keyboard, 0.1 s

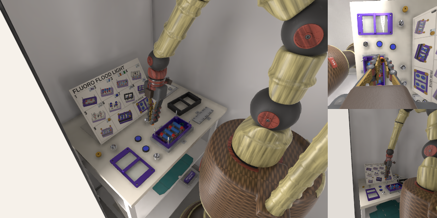R -54 620 649, -12 98 -13, -75 -1 66, 14. Base. Camera 775, 0 66 75, 100 0 0

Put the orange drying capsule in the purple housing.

> d14 f17 s6 x4
